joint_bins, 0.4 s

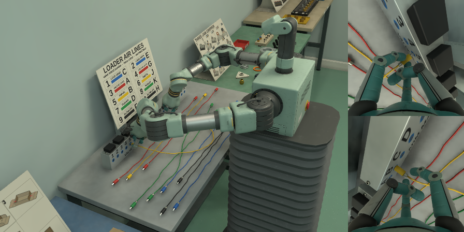R joints 84 18 -99 83 -140 84 47, 624 -67 53, 36 0 -93, -93 -1 -36, 28, tips 0 28 102, 17 9 146, -17 9 147. L joints 86 36 -103 88 -135 73 42, 633 211 52, 39 1 -92, 92 1 39, 19, tips 0 -28 101, 11 -2 143, -12 -2 143. Torso joints 393. Base. Camera -312 1406 1160, 43 -72 -54, -87 -49 -5

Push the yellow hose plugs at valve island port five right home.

128 128 128 127 128 128 128 50 128 128 128 128 128 128 128 128 128 128 126 129 122 132 127 122 7 128 128 128 128 128 128 128 128 128 128 128 128 128
